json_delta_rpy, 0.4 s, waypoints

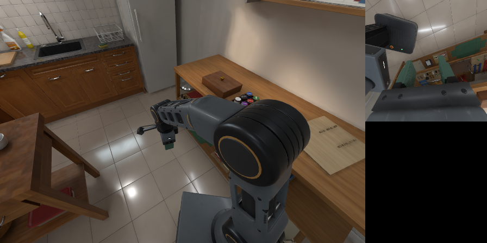R 352 288 1042, 0 0 -100, 90 44 0, 52. Base. Camera 17 176 1569, 66 8 -75, 13 -99 0

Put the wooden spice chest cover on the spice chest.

{"arm": {"position": {"x": -0.5, "y": 1.4, "z": -0.4}, "rotation": {"roll": -0.1, "pitch": 0.1, "yaw": 0.0}}, "base": {"forward": 97.0, "left": 9.5, "turn_left": 11.6}}
